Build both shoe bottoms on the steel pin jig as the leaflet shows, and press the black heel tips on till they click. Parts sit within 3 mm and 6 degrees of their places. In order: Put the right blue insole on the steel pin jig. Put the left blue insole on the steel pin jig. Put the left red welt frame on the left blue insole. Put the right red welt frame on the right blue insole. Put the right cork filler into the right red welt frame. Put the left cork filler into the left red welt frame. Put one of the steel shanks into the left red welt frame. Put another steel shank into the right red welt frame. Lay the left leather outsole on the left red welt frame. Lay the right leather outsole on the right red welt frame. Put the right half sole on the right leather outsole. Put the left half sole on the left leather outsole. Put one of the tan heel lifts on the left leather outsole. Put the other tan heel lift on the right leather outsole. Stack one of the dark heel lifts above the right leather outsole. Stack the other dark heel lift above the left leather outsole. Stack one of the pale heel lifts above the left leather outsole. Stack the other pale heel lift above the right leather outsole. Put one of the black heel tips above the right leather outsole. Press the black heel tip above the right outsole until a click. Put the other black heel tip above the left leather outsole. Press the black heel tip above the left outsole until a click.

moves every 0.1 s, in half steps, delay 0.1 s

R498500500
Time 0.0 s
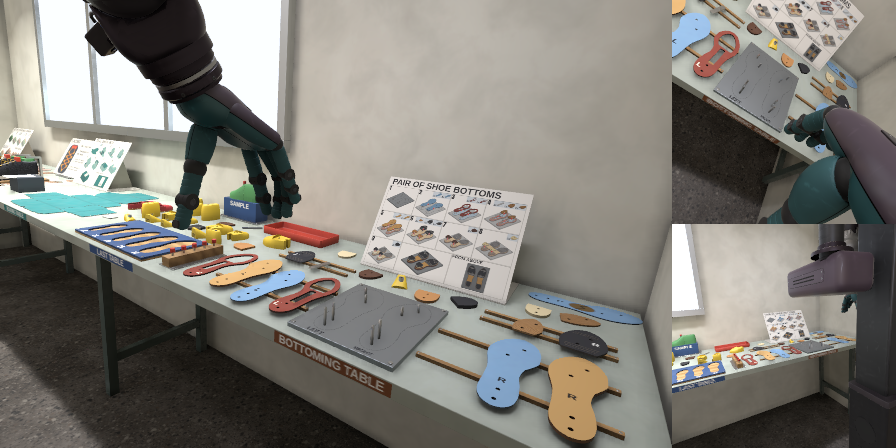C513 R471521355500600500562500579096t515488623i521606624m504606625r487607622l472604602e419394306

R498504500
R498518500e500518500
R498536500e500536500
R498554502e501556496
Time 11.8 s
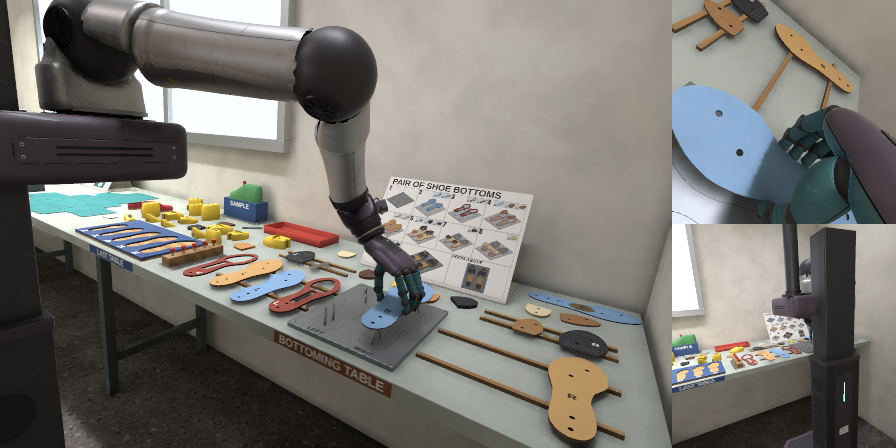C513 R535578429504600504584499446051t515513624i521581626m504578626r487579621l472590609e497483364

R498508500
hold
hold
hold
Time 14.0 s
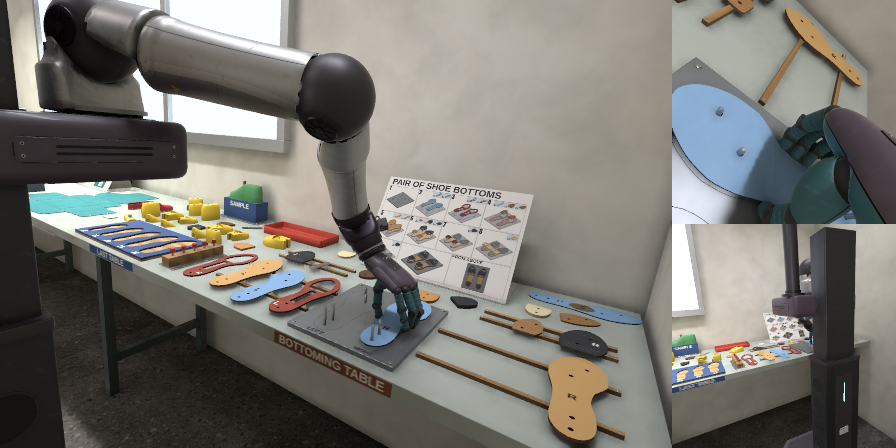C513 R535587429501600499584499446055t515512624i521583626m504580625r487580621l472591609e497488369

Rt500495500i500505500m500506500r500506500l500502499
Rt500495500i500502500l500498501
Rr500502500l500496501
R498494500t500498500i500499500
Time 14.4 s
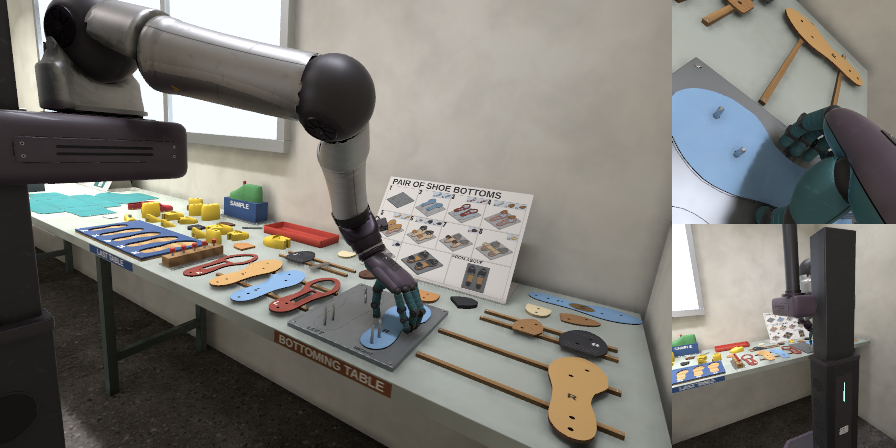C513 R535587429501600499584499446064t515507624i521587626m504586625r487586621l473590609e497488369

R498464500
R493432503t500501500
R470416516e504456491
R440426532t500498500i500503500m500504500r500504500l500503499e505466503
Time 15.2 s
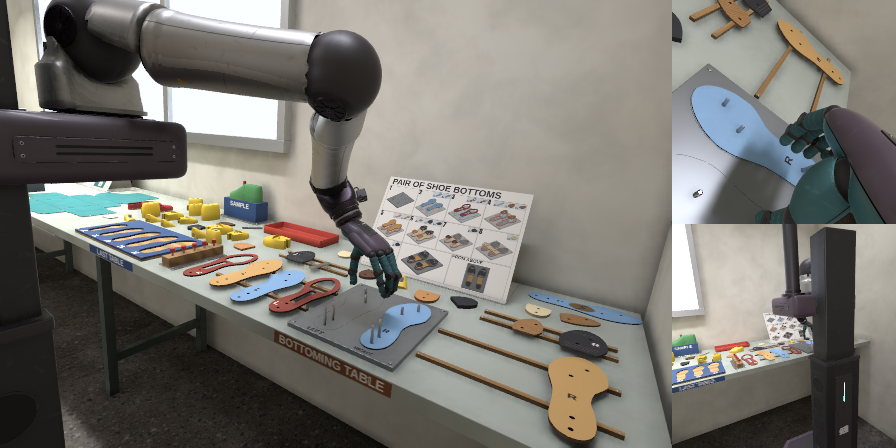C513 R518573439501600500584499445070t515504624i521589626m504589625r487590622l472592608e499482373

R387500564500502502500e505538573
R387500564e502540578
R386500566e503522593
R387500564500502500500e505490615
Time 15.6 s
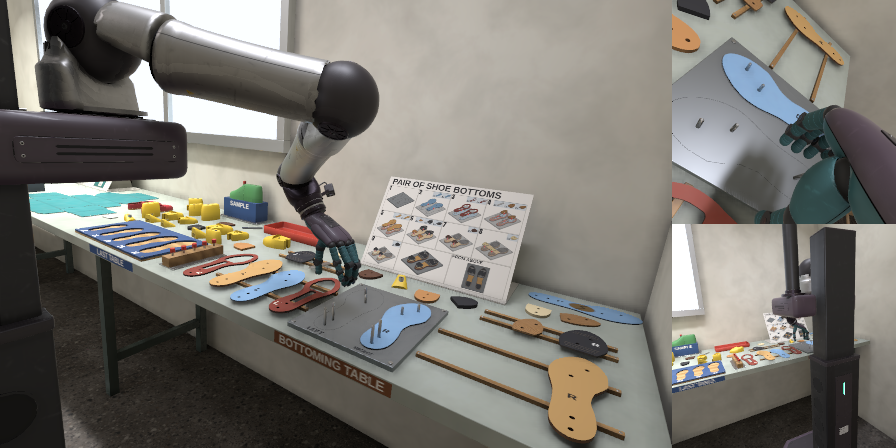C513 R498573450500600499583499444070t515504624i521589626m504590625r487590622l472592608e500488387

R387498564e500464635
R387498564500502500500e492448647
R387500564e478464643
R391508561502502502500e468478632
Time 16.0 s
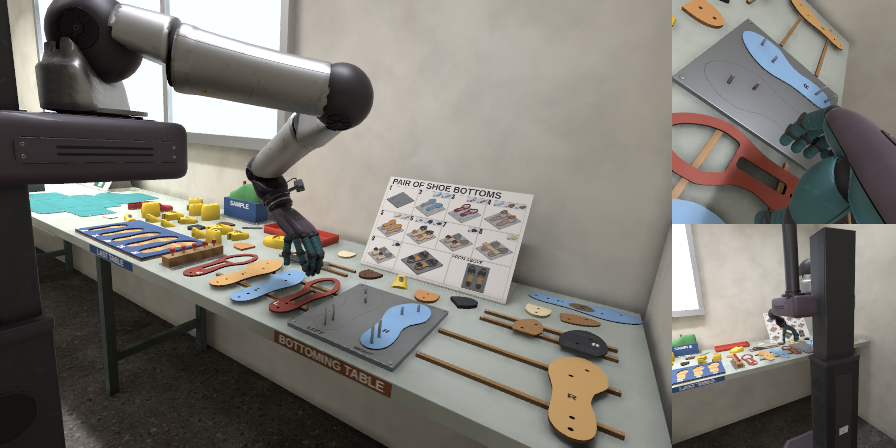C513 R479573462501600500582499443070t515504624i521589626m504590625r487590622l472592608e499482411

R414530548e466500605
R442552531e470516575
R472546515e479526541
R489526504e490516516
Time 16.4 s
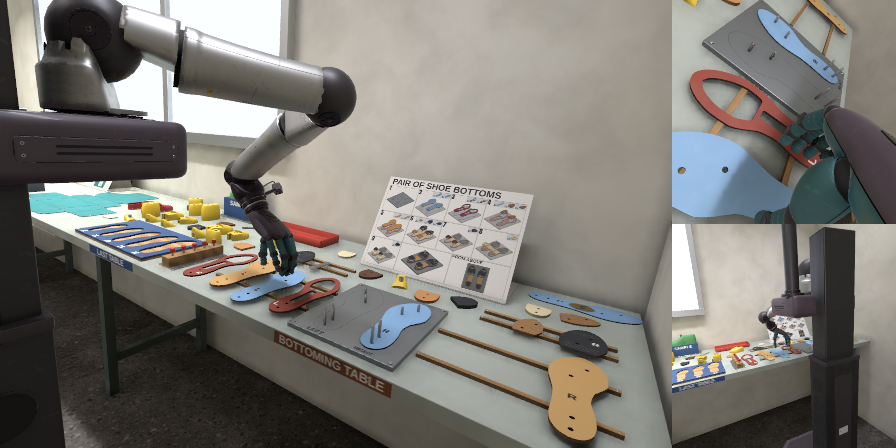C513 R467580469500600500582500443070t515504624i521589626m504590625r487590622l472592608e493484426

R498508500
hold
R500500498500500500500
hold
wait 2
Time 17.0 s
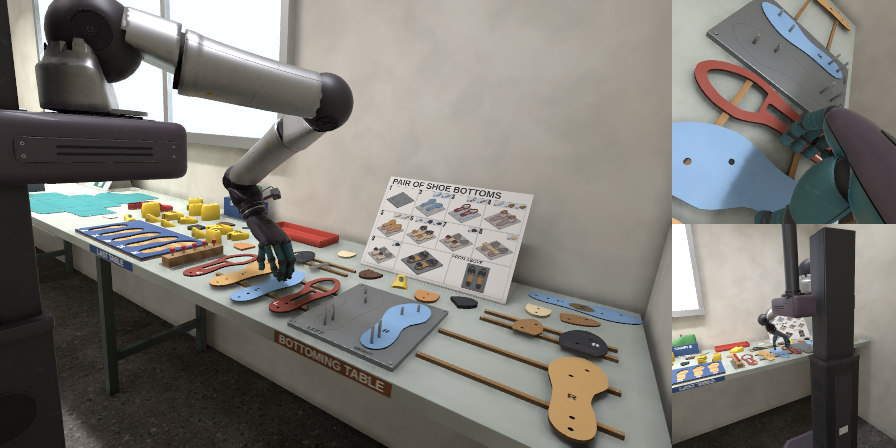C513 R467581469500600500582500443070t515504624i521589626m504590625r487590622l472592608e493484427

hold
hold
R500500498
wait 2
R496518497
R493534496
R493542496
R496536497
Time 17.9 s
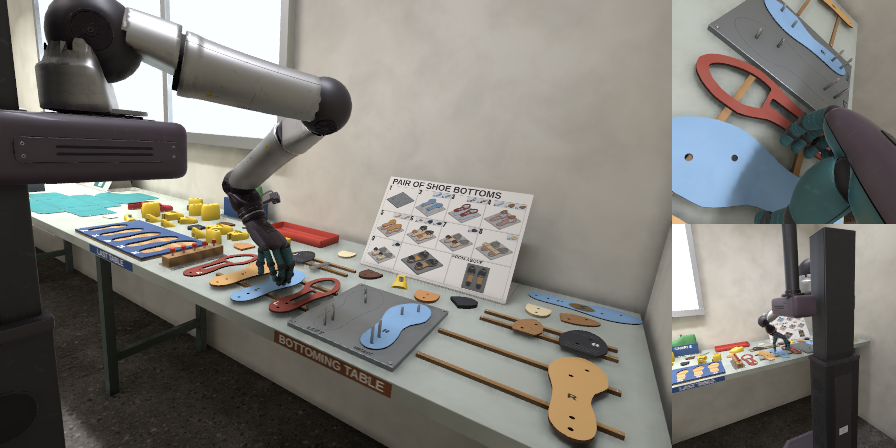C513 R466585468500600500582500443070t515504624i521589626m504590625r487590622l472592608e492487428

R498528498
R500520498
R500512498
hold
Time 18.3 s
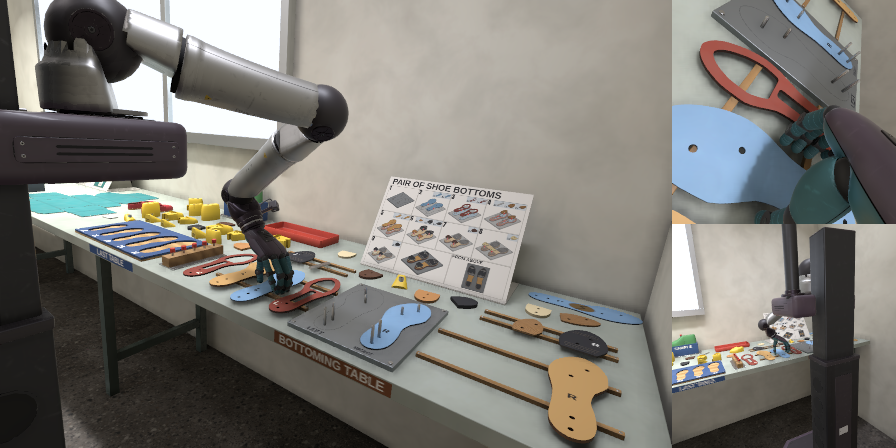C513 R466589468500600500582500443070t515504624i521589626m504590625r487590621l472592608e491489429

hold
hold
hold
Rt500506500i500496500m500495500r500494501l500494501
Rl500493501
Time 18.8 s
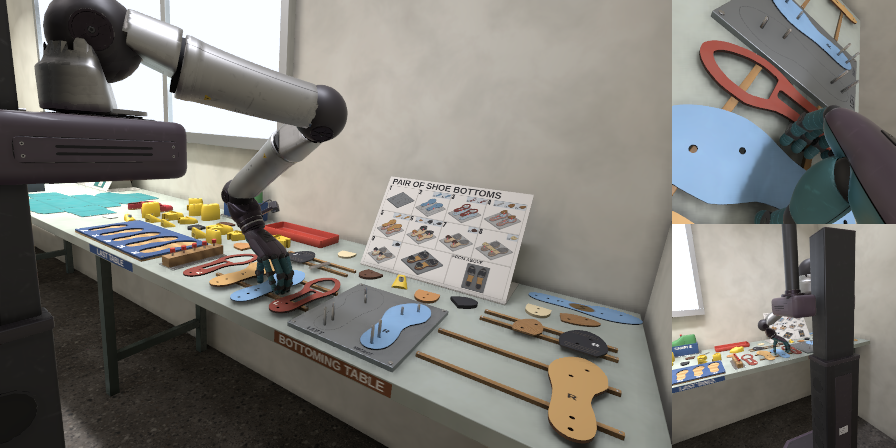C513 R466589468501600499582499443069t515505624i521588626m504589625r487589621l473590609e491489429

Ri500496500m500495500l500494501
Rt500505500i500496500m500495500l500495500
Ri500496500m500495500r501495500l500496500
Rt500504500i500496500m500495500l500496500
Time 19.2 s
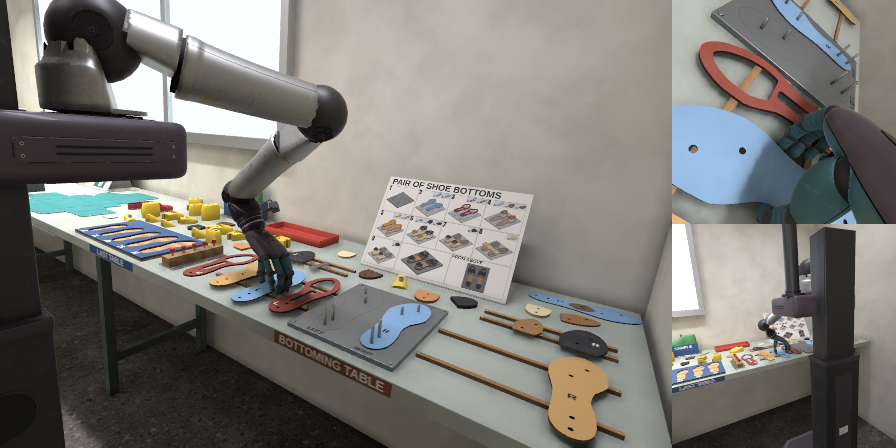C513 R467589468501600499582499443056t515512624i521583626m504582625r487588621l473582609e491489429

Rt500499500i500499500m500495500r501499500l500496500
Ri500501500m500495500l500496500
Rt501500500i500500499m501500500l500498500
Rt500507500i500497500
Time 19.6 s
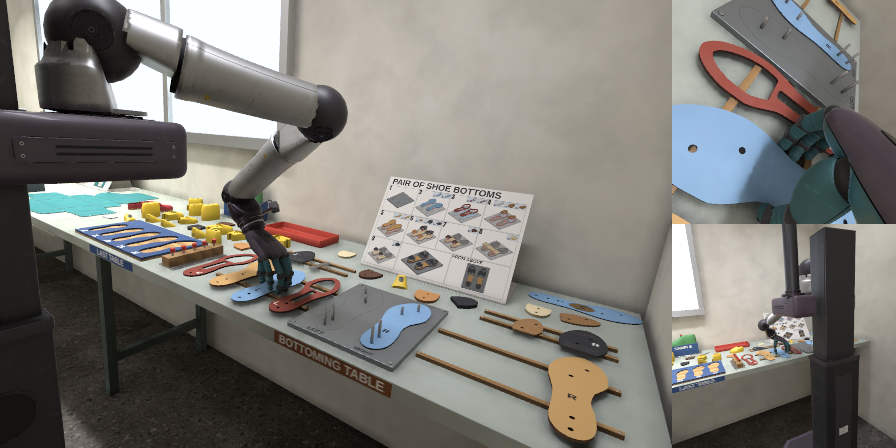C513 R466589468501600499582499443055t515510624i521583625m504578626r487588621l473578609e491489429

Rt500512499i500495499m500500499r500498501
Rt500514499i500493500m500496499r500497501
Rm500495499
Rt501512499i500491500m500493499l500498500
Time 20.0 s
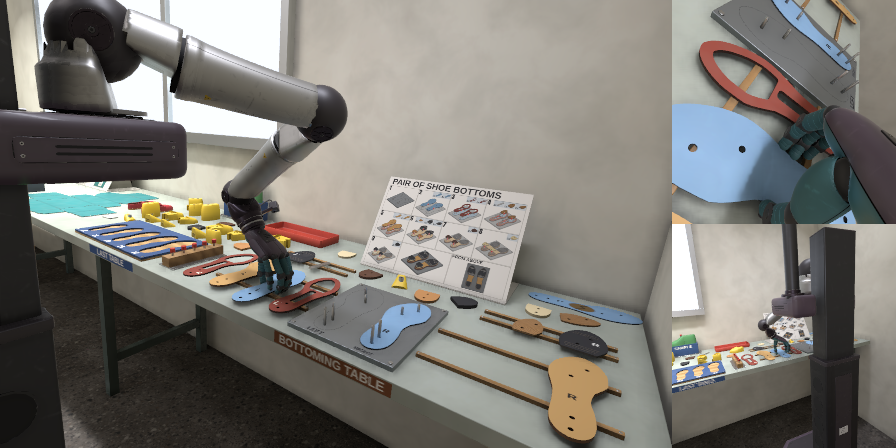C513 R466589468501600499582499443052t515514624i521582625m504579625r487588621l472578609e491489429

hold
Rr501496500
Rm500495499
hold
R498500500
R498486500
R498466500e509486488
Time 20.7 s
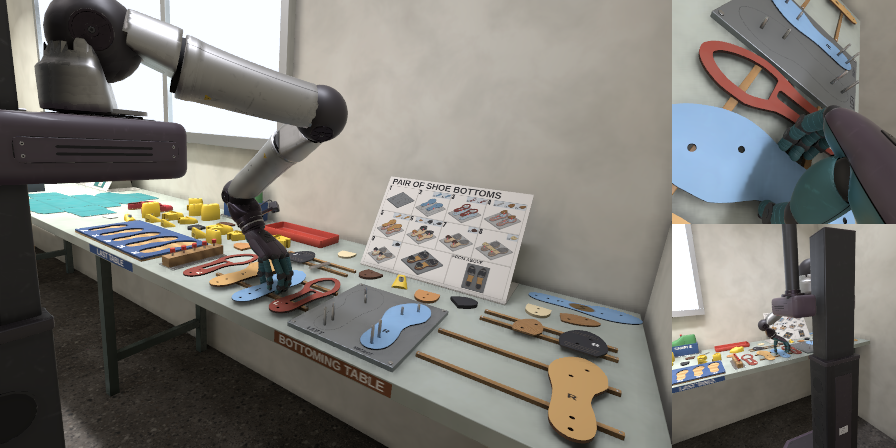C513 R466589468500600499582499443051t515513625i521581626m504578625r488587621l472576609e491489429

R503430496e517464479
R515408489t501512498i500493499m500495500r500498500l500497500
R548418473t501512498i500493499m500495500
R583444456502498498500i500492499l500497500
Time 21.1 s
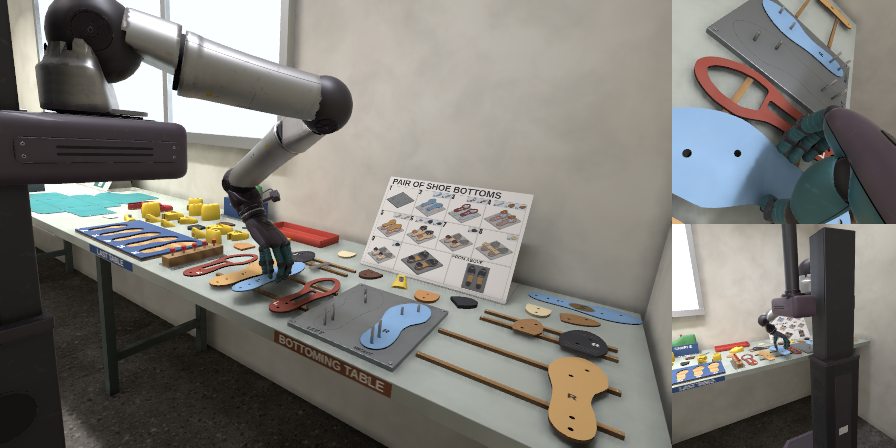C513 R468578468500600500582500443043t515519624i521578625m504575625r488584621l472574609e495481424

R608474441502498498500r500498500l500498500e535448403
R618488435502498498500t500513498e531456400
R620496433502498498500e524462397
R620498435503498496500
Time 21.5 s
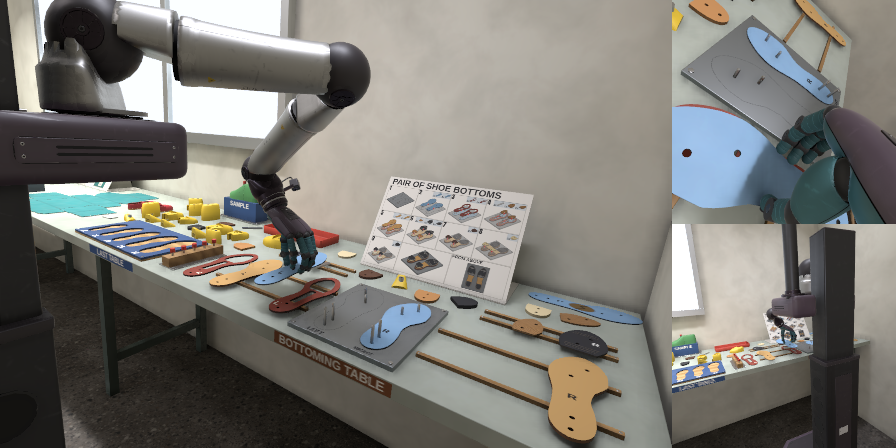C513 R486573458501600501583500444042t515519624i521577625m504574625r488582621l472572609e500472407

R620500435505498497500m500495499r500499500
R617502437505498497500e503468415
R602512444t501507499i500495500m500495500r500499500l500496500e502482433
R581520456t500498502i500498501m500497501r499496500l500495500e500502451
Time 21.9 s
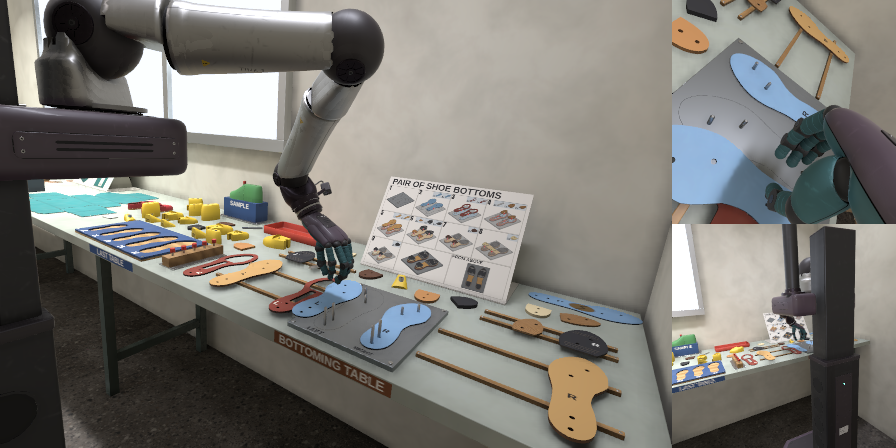C513 R507573447502600504583500445024t515531622i521570624m504569624r488581621l472572609e502466392

R547518473i500498501m500497501r499495500l500495500e501502478
R521512488500500498500t499498502i500497501m500496501l500494500e500506488
R503502496t500502500i500495500m500495500r500495500l500494500
Rt500504500i500494500m500494500r500495500l500494500
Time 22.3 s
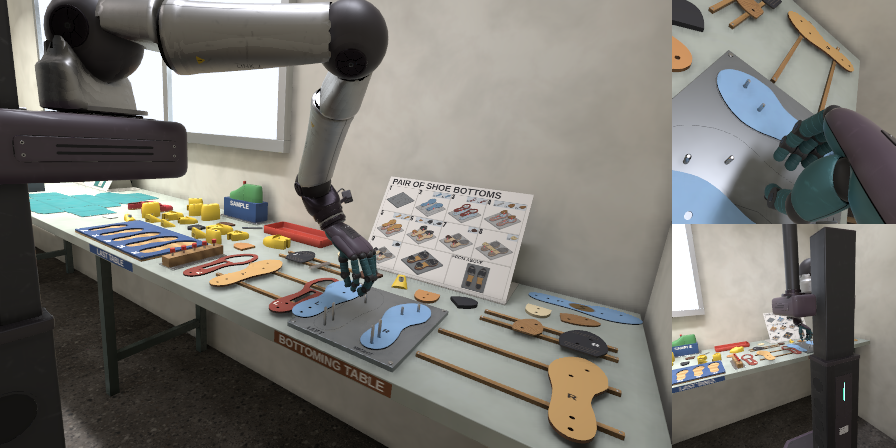C513 R515576443502600504584500445021t515529625i521566626m504564626r487576621l472565610e502467389

Rt500505500i500494500m500494500l500494500
Ri500494500m500494500r500496500l500494500
R498500500t500504500i500494500m500494500r500496500l501494500
Rt500505500i500494500m500494500r500496500l501495500
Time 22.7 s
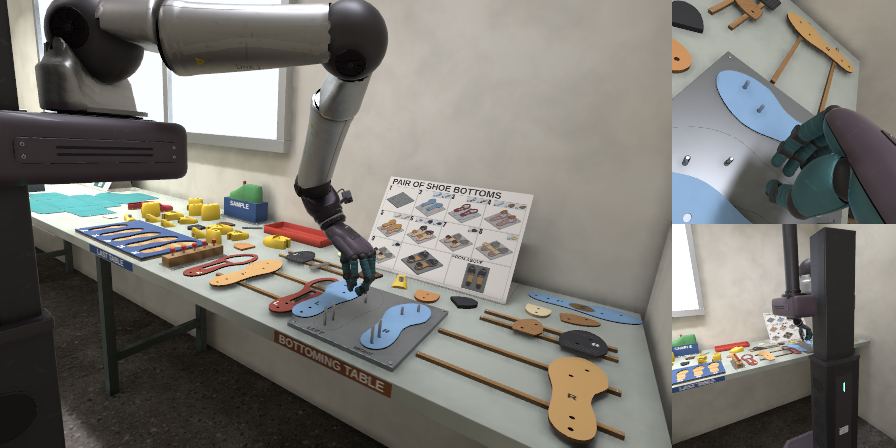C513 R515576443503600504583500445009t515535625i521559626m504557626r487571621l472557610e502467389

Ri500494500m500494500r500496500
Rt500504500i500494500r500496500
Rt499500501i500500501m500497498
Rt499486503i500518503m501492489r501491496l501498499
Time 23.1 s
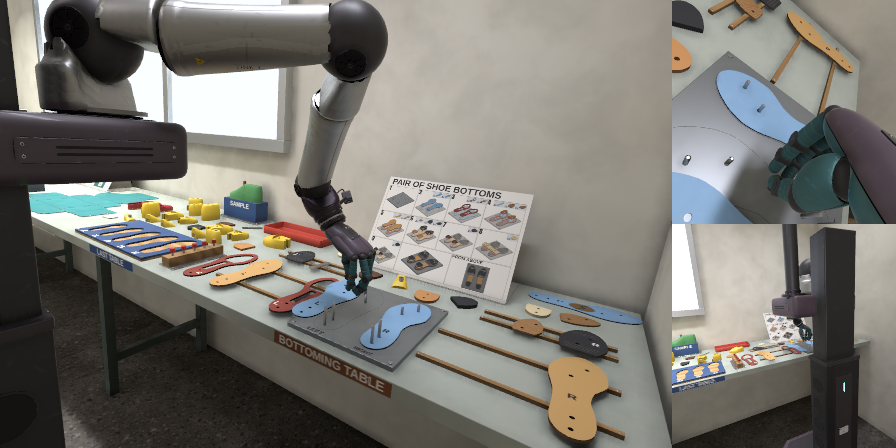C513 R515576443503600504583500445000t515539625i521552626m504551626r487566621l473553610e502467389

Rt499468502i498534502m502487471r502479481l506489490
Rt501460499i496544498m502493458r502476463l509482471
Rt502468498i496539495m501500465r501484455l506488457
Rt501477496i496525495l500499463
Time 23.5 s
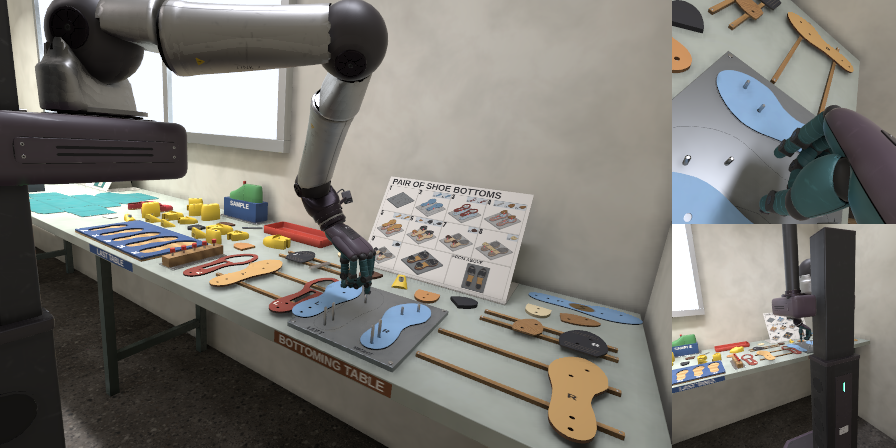C513 R515576443503600504583500445043t515506627i519589628m506538588r489541593l481537589e502467389

Rt500487497l499504482
Rm500502497l500501495
Rm500502497r500500498l500500498
Rr500500498
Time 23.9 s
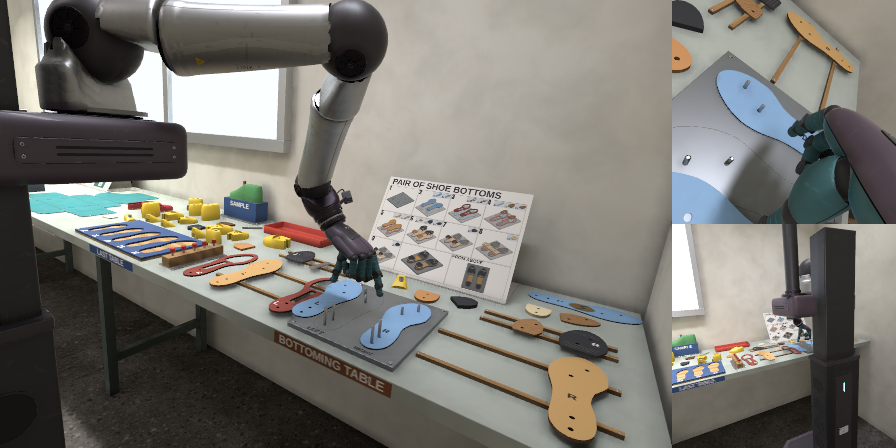C513 R515576443503600504583500445071t515489623i516606624m506542576r490539570l479538562e502467389

Rr500500498
Rr500500498
hold
R485504511500500502500t500511501i500483500r500501498
R462514533499502506500i500482498
R444524552496504507500t500513501i500484494
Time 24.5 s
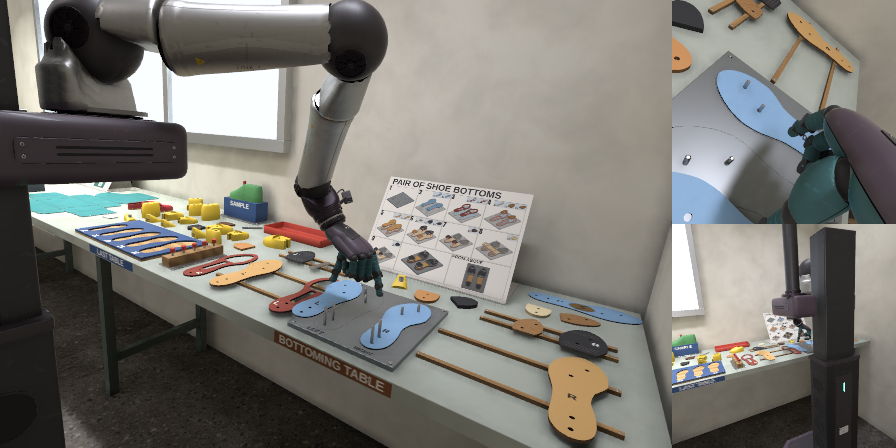C513 R514577444502600504583500445061t515494624i515595625m506543575r490540567l479539560e502468391

R434528560496506507500t500510496
R445522548497506505500t500506498e497538554
R465514530t500505494e496528530
Rt500503501i500497500m500500499l500501499
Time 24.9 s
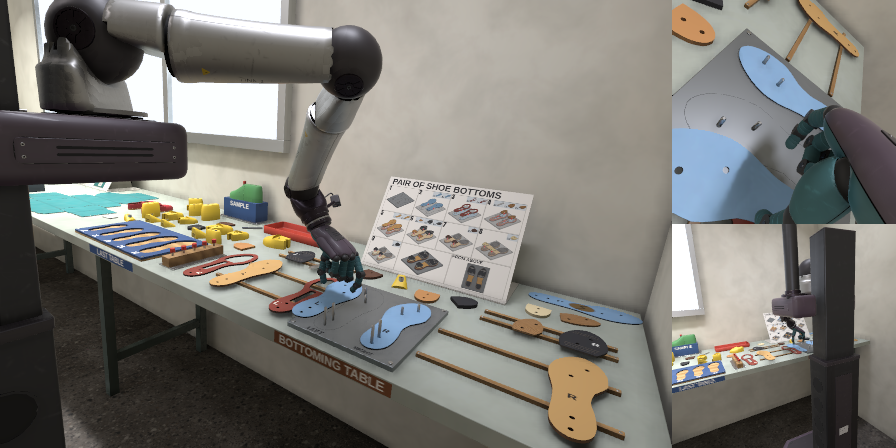C513 R504581453498600502582503442044t515506622i516585619m506543575r490540566l479539560e501475401

Rt500507502i500492499m500500497r500501498l500501498
Rt500500498i500501500m500500499r500501500l500501500
Rt499499495m500500501l500500501
Rr500500501
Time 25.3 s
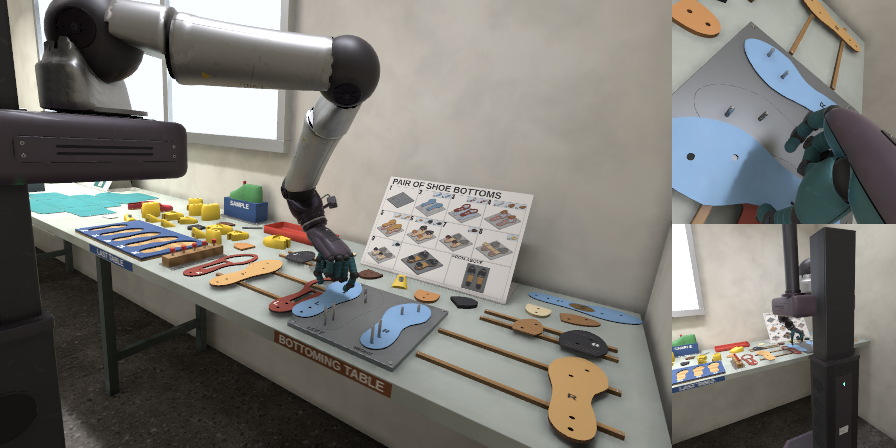C513 R503582454498600502581503442038t516510621i515582618m506543573r490541566l479540559e501475401

hold
R498508498t500500499
R498526498
R498540500500500502500
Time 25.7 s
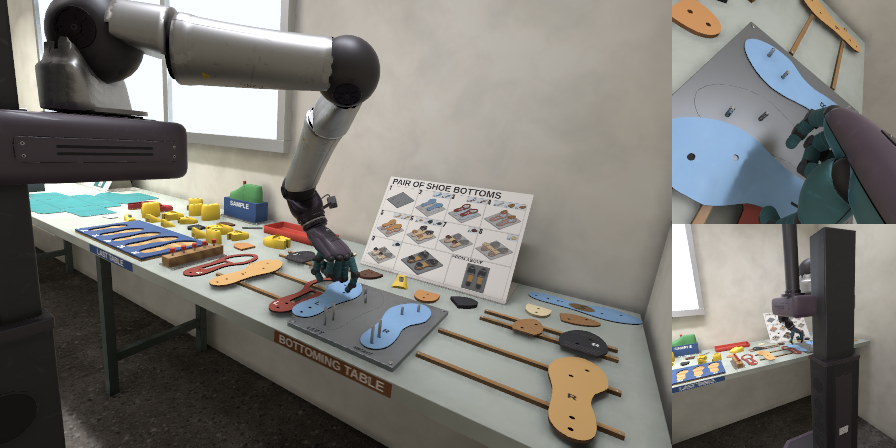C513 R503582454498600502581503442042t515508617i515586618m506543574r490541566l478539560e501476401

R498540500
R498530500
R498522498
R498514498
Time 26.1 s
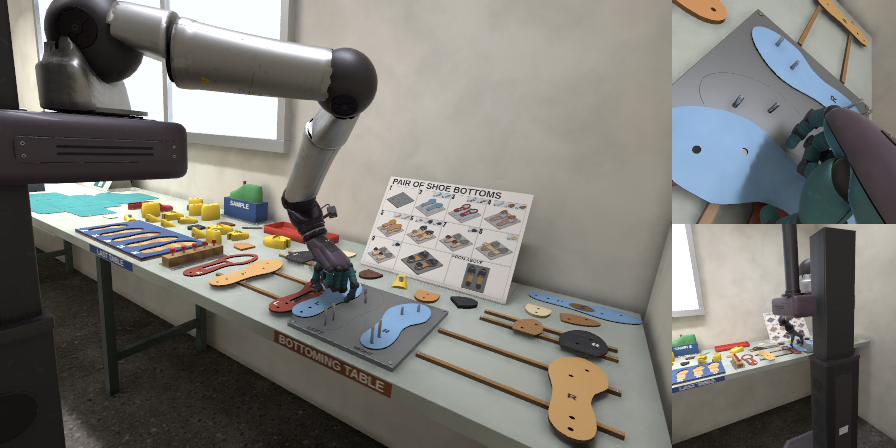C513 R503589454497600502581503442041t515508617i515585618m506543574r490541566l478539560e501480403

hold
R498512498t501505493i500495492
hold
Rt501505493i501495493
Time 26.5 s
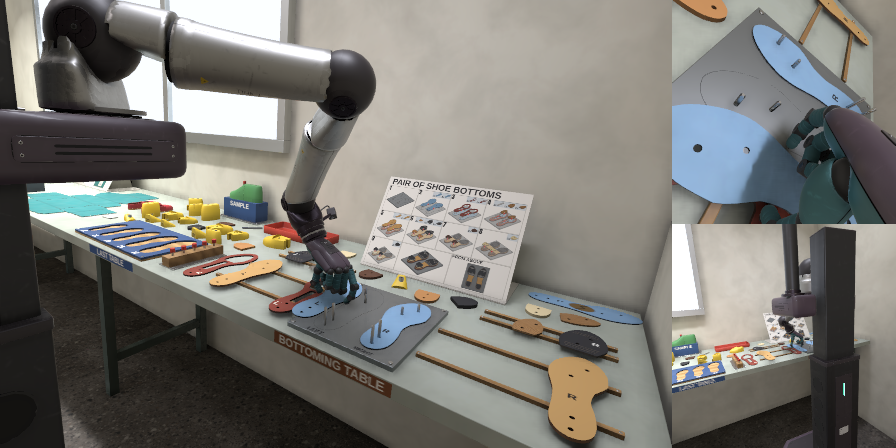C513 R503590454497600502581504442037t515511613i515582614m506543574r490541566l478539560e500480403

Rt501504495i501495496
Rt501504497i501495498
Rt500501499i500499500
Rt499503500i500496500m500500499r500500499l501500499
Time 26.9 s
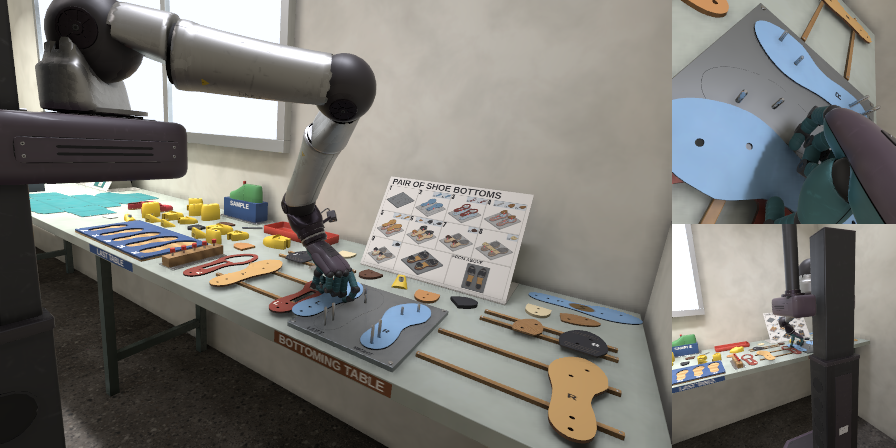C513 R503591454497600502581504442033t517515608i516580609m506543574r490541566l478539560e500481403

Rt499506500i501493499m500500497r500500497l501500497
Ri501492498
Rt500506499m500500497r500500497l501500497
Rm500500497r500500497l501500497
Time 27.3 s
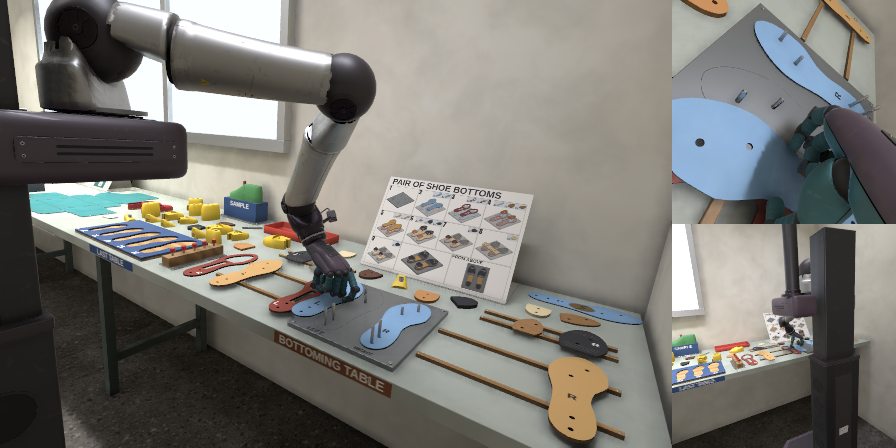C513 R503591454497600502581504442033t516514609i516580609m506543572r490540564l479539557e500481403

Rm500500497
Rm500500497r500500497l500500498
Rm500500497r500500497l500500498
hold
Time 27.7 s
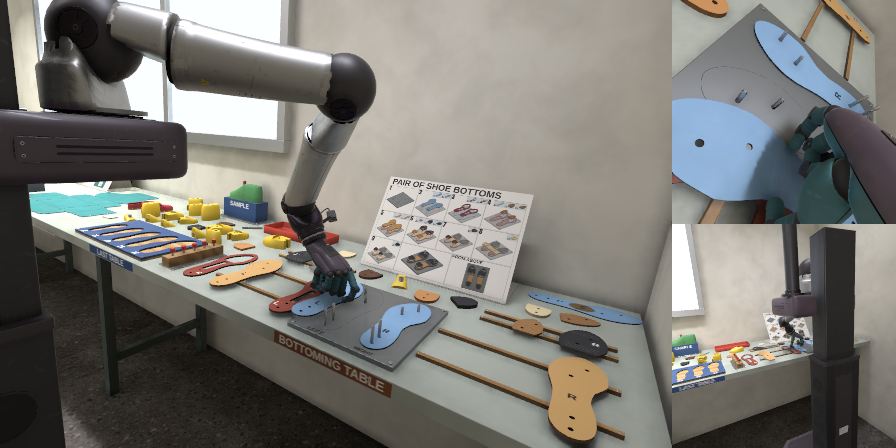C513 R503590454497600502581504442033t516514609i515580609m506544568r490540560l479540554e500481403

Rm500500497r500501497l500501498
hold
hold
R498488500i501493499m500501498r500501499l500501499
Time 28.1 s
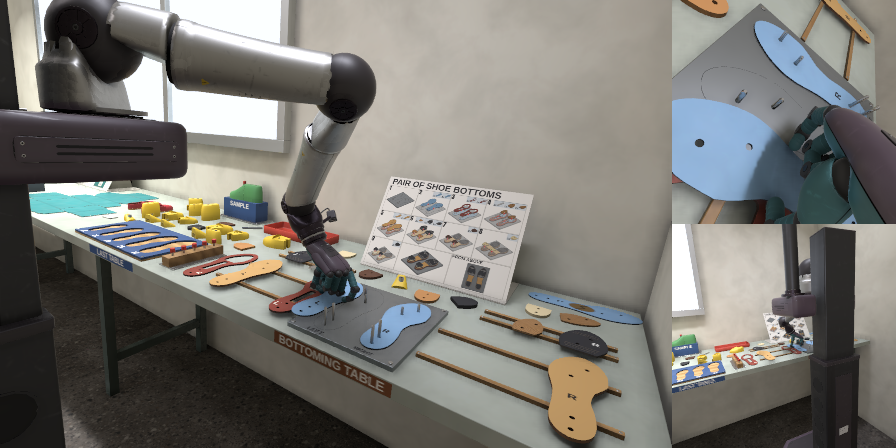C513 R503590454497600502581504442033t516514609i515580609m506544565r490541557l479540552e500481403

R498478500
R498470500
R498468498r499501499
R498468498i501494498e502486490
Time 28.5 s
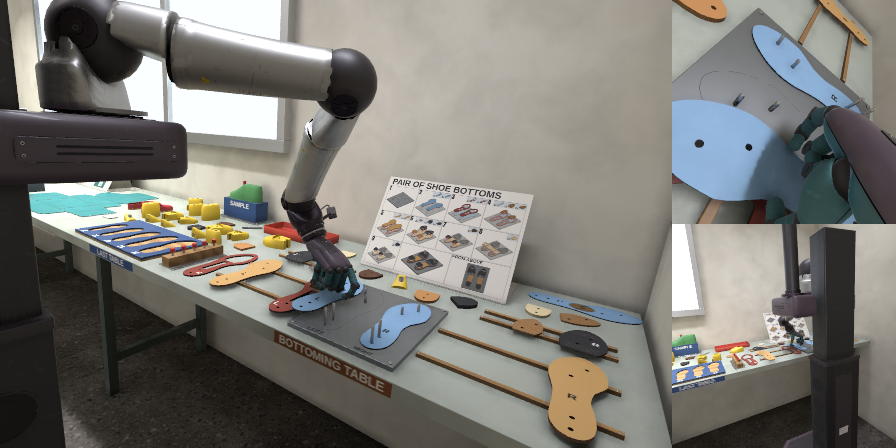C513 R503587454497600502581504442033t516514609i515580610m506545563r490542557l478541551e501477402

R500468498r499501499
R500468500
R498468500
R498468500
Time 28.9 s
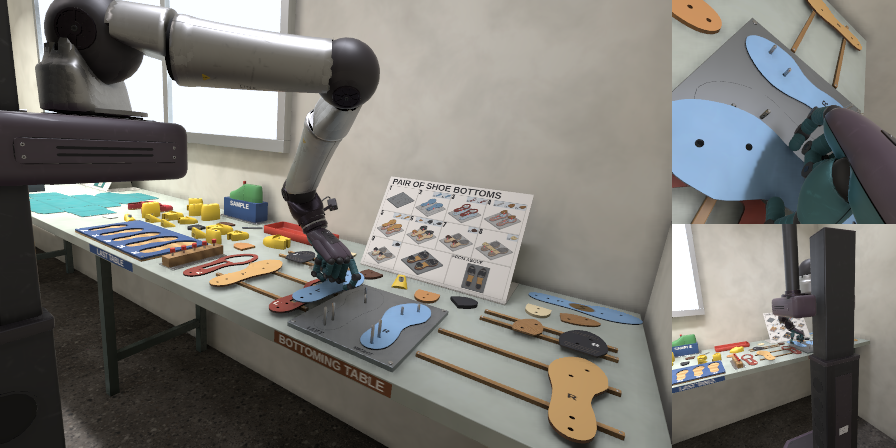C513 R503582454497600502581504442033t516514609i515580609m506545563r489542556l478541551e501474401

R500468498
R503470495
R511474488500498498500
R533484470501498494500
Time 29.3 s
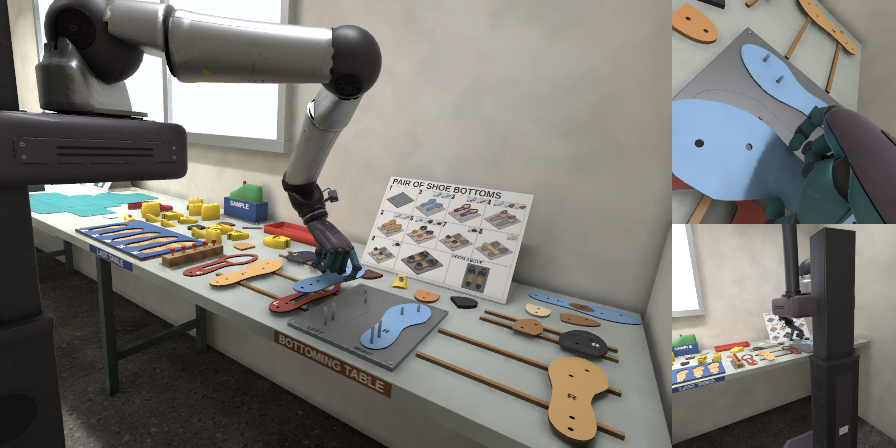C513 R504577453497600502581503442033t516514609i515580609m506545563r489542556l478541551e501470399

R553494454502498490500e502488453
R560510447502500490500e504496454
R553520452502500492500e501504464
R535518469e501506478
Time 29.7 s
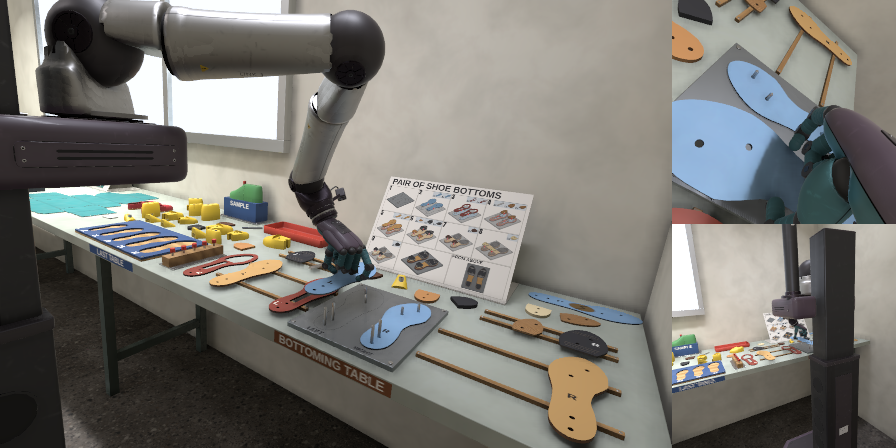C513 R512576446502600503582500443033t516514609i515580609m506545563r489542556l478541551e502469392

R515514485e500508488
Re500502498
R500498498500500498500
hold
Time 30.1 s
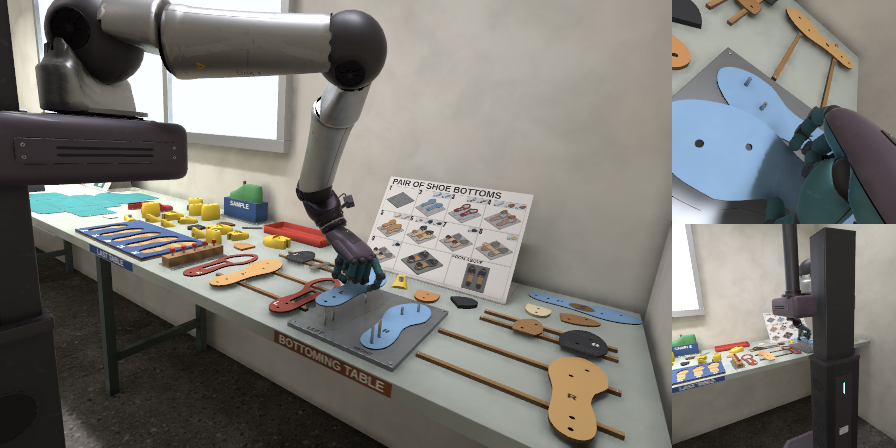C513 R516578444503600503582499443033t516514609i515580609m506545563r489542556l478541551e502469391

hold
hold
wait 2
R496498501
hold
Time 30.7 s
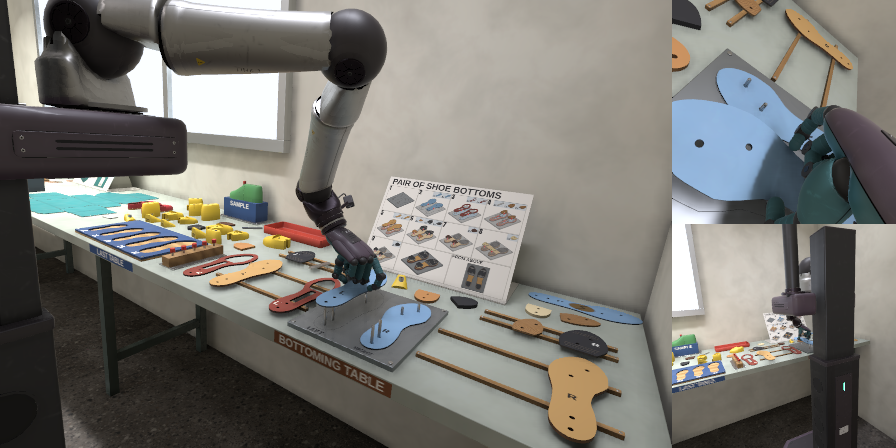C513 R516579443503600503582499443033t516514609i515580609m506545563r489542556l478541551e502469391

hold
R498498500
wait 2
R498500498504496499500
R496504497506494499500
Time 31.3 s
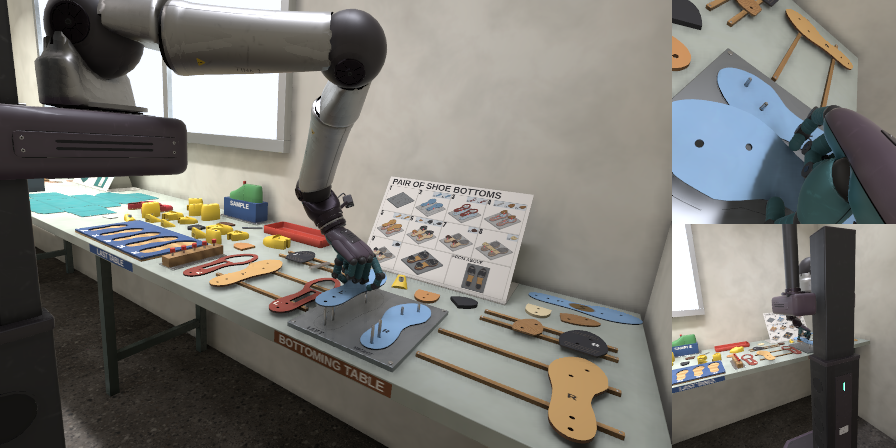C513 R516579444503600503582499443033t516514609i515580609m506545563r489542556l478541551e502469391

R496506497t499506499r500501500
R498508500502498498500
R498510500
R498512500
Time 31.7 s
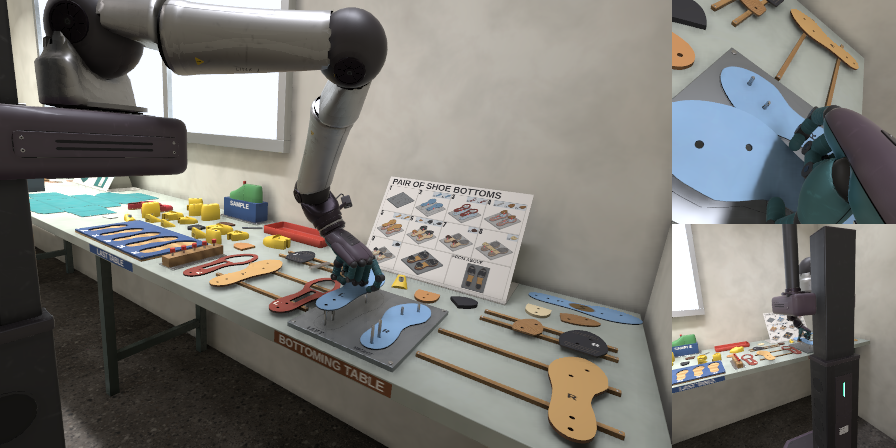C513 R515580444504600506583500445033t515514609i515580609m506545563r490543556l478541551e502470390

R498510500
hold
hold
hold
